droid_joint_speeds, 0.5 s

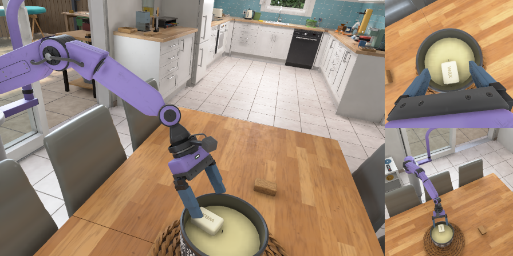R joints 20 -28 61 59 -30 30 -134, 757 -10 207, 57 -17 -80, -28 -96 0, 94. Camera 829 -464 633, -24 85 -47, 94 32 9

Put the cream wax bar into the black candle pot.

[0.14, -0.19, -0.54, 0.56, 0.03, 0.03, 0.02, 0.00]
